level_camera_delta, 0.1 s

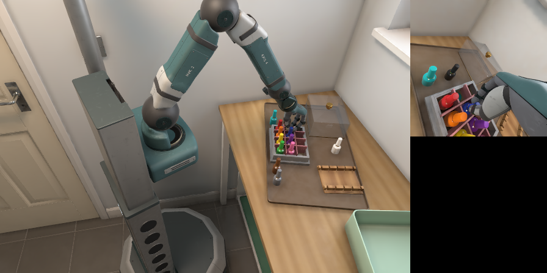R 322 814 851, -7 100 -6, 94 9 32, 5, tips 16 35 124, 21 53 125, 4 57 126. Base. Camera 908, -2 71 70, 100 2 0

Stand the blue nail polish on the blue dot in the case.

R500500500500500500495t500507498i500497499m500494497 B500500500
